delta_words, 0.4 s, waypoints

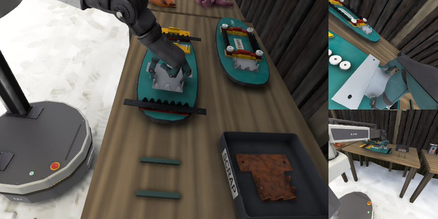R 55 394 501, 1 100 1, 99 0 -14, 81, tips 16 0 123, 24 99 121, 7 91 123, -8 29 64, -17 31 56. Base. Camera 1338, 8 73 68, 99 -10 0

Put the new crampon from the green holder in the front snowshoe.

R down 5 close 15t502538496i499480503m499485498r500500499l500500501 B500500500
